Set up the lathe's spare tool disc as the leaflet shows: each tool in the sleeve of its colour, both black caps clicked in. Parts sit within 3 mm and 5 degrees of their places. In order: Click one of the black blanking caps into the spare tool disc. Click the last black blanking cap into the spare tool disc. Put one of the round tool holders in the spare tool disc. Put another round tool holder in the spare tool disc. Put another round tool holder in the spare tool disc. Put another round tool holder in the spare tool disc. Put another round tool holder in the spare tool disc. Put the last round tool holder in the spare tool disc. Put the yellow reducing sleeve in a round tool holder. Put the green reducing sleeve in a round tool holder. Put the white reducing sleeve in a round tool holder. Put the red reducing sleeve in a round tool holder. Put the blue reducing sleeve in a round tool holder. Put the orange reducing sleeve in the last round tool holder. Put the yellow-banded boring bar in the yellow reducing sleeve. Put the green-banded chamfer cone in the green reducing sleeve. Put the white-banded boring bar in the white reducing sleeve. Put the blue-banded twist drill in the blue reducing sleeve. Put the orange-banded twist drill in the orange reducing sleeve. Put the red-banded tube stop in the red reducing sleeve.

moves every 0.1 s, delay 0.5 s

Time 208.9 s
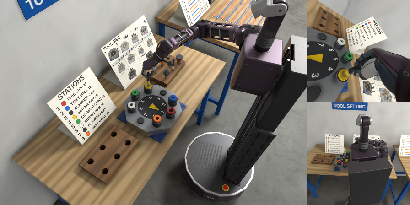C553 R494758495495600499406494467009t512529604i520551605m505550605r491536547l482535542e571715545

R501505498
R500499499
R501498499
R500499499
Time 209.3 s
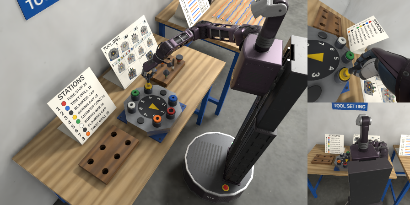C553 R494760495495600499406494467009t512529604i520551605m505550605r491536547l482535542e571716544

hold
hold
hold
R501499499t502515495m500495498
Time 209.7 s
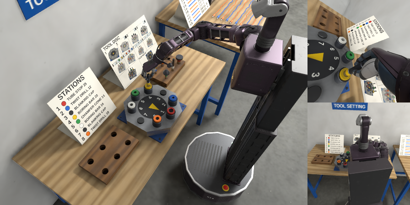C553 R494761494494600499406494467009t512529604i520551605m505550605r491536547l482535542e571717544

Rt501507498i499496499m500497499
R501497499t500499500i500501500m500501500
R501492499t500498500i500502500m500502500
R501485499t500496500i500504500m500504500
R501474499t500488500i500512500m500512500r500499502l500499502
R501466499501500499500t500476500i500523500m500523500r500499503
R505466504501499498500m500521500r500498506l501498505
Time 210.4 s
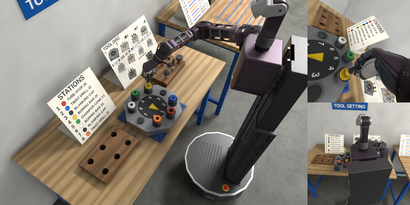C553 R494761494494600499406494467010t512529604i520551605m505551605r491536547l482535542e571717544

R511472511501498497500t501486500r500500504l500499503
R521482523500497497500i500504500r500500502
R529489533500496498500r500500502l500500501
R535496540501496498500l501500501
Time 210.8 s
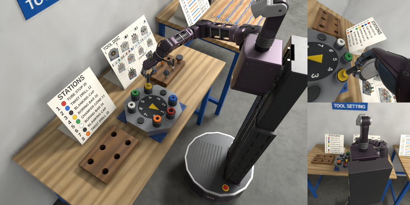C553 R494755495494600499406494467020t512523604i520557605m505556605r491536547l481535543e571714545

R537501542501496498500l501500501
R536509541500496498500r500500502l500500501e544493525
R533518538500495499500l500500501
R527530530500495499500l500500501
